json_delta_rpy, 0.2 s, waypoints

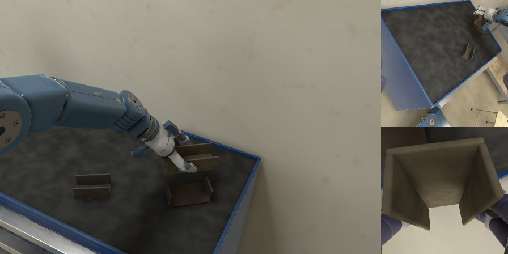R 755 -436 90, 51 -48 -71, 75 65 10, 54, tips 0 -37 145, 12 33 146, -12 35 146. L 577 187 341, 38 -70 -61, -56 -70 45, 126, tips 0 75 145, 12 -74 147, -12 -74 147. Camera 115 -682 684, 75 29 -59, 42 -90 8

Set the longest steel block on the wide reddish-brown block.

{"right": {"position": {"x": -30.6, "y": -15.5, "z": -1.3}, "rotation": {"roll": -0.2, "pitch": 0.2, "yaw": -0.4}, "grip": 0.31, "thumb": {"thumb_x": 0.0, "thumb_y": 32.8, "thumb_z": -10.5}, "index": {"index_x": 0.0, "index_y": -25.0, "index_z": -7.0}, "middle": {"middle_x": 0.0, "middle_y": -27.0, "middle_z": -7.0}}, "left": {"position": {"x": -0.3, "y": 0.3, "z": 0.0}, "rotation": {"roll": 0.0, "pitch": 0.1, "yaw": 0.0}}}
